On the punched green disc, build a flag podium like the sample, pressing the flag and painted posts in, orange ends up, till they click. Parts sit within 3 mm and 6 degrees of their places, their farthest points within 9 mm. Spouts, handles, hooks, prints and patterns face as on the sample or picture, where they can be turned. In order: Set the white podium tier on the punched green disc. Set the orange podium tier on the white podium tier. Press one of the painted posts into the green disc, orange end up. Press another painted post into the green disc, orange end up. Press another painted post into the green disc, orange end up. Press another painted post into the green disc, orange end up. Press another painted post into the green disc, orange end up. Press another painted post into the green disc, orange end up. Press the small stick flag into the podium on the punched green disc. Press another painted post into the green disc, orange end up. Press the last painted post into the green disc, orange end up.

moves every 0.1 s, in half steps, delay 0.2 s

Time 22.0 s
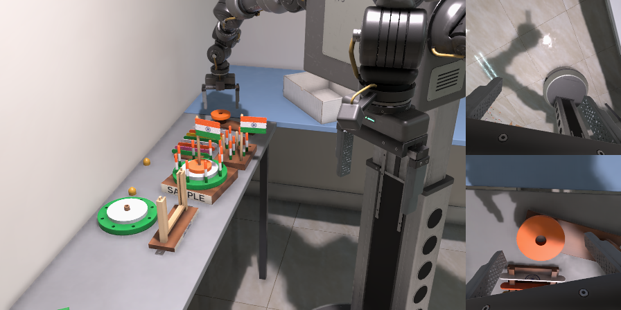C528 R481710736501600499600499498110e494603686 L541603413500600500444500583110e601522420

R500502500500500502480
R498508500
R498516502
R498526502
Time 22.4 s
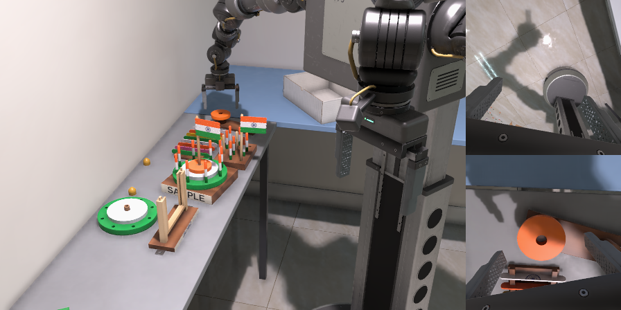C528 R481710736500600500600500498110e494603686 L540603412500600500444500583110e601522420

R498532502e536542499
R498530502
R500522502
R502512502
